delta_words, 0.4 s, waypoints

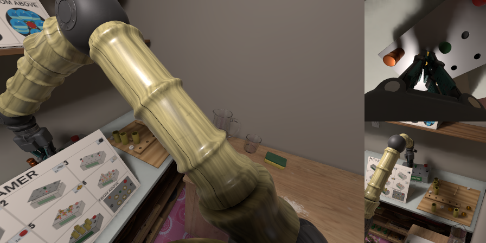R -570 458 386, 0 100 0, 93 0 37, 4. Base. Camera 572, 0 56 83, 100 0 0

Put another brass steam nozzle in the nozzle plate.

R right 0 tipaway 0 open 14 B500500500
